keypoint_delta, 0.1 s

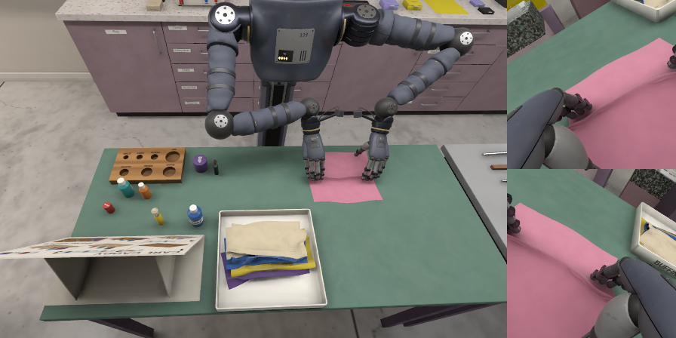R 263 801 615, 19 98 1, 5 1 -100, 96, tips 15 -10 124, 21 100 126, 4 103 125, -12 104 122, -28 103 103. L 429 801 619, -19 98 -1, -5 0 100, 96, tips 15 9 124, 21 -102 125, 4 -103 125, -12 -104 122, -28 -103 103. Base. Camera 826, 2 80 59, 100 -3 0

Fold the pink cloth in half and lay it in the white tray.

R500500498502505480500496499t500506501i500497499m500495500r500496500l500496502 L500500498501504482499497501t500493501i500506500m500505500r500504500l500503502 B500500500
